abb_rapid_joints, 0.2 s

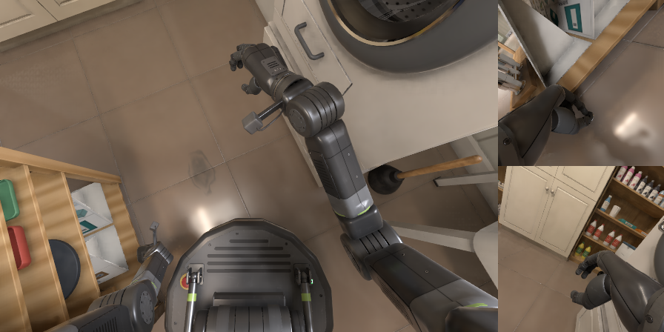R joints 39 6 -27 113 15 -54 9, 595 17 528, 31 38 -87, 82 36 44, 33, tips 15 23 125, 24 70 126, 6 71 126, -10 40 66, -21 39 60. L joints 17 2 20 27 -69 -27 147, 143 380 18, 2 -9 -100, 18 -98 9, 0, tips 19 -38 125, 22 -56 125, 6 -44 74, -10 -40 67, -22 -39 60. Torso joints 16. Base. Head 0 50. Camera 299 1 993, 19 0 -98, 0 -100 0
T_ROB_R: MoveAbsJ [38.9,5.8,-27.1,113.1,14.9,-54.4,8.8], vmax, fine, tool0;
T_ROB_R: g_MoveTo 32.7;
T_ROB_R: Set_thumb [15.1,22.9,124.7];
T_ROB_R: Set_index [24.1,70.4,125.6];
T_ROB_R: Set_middle [6.3,70.8,125.7];
T_ROB_R: Set_ring [-10.1,40.3,66.2];
T_ROB_R: Set_little [-21.2,39.0,59.6];
T_ROB_L: MoveAbsJ [16.7,2.2,19.8,26.5,-69.2,-27.0,147.3], vmax, fine, tool0;
T_ROB_L: g_MoveTo 0.0;
T_ROB_L: Set_thumb [19.4,-38.3,125.0];
T_ROB_L: Set_index [22.0,-55.9,124.9];
T_ROB_L: Set_middle [6.3,-43.8,74.2];
T_ROB_L: Set_ring [-9.8,-40.2,66.5];
T_ROB_L: Set_little [-21.5,-39.4,59.8];
Set_torso [15.6];
Set_base [0.0,0.0,0.0];
Set_head [0.0,50.0];

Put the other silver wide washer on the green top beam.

T_ROB_R: g_MoveTo 33.1;
T_ROB_R: Set_thumb [15.2,22.9,124.7];
T_ROB_R: Set_ring [-10.2,40.3,65.9];
T_ROB_R: Set_little [-21.4,39.4,59.1];
T_ROB_L: MoveAbsJ [14.7,1.1,21.3,31.2,-65.9,-27.5,142.0], vmax, fine, tool0;
T_ROB_L: Set_thumb [20.4,-45.3,123.0];
T_ROB_L: Set_index [22.0,-55.9,123.9];
T_ROB_L: Set_middle [6.5,-43.9,73.4];
T_ROB_L: Set_ring [-9.8,-40.2,66.6];
T_ROB_L: Set_little [-21.2,-38.6,58.9];
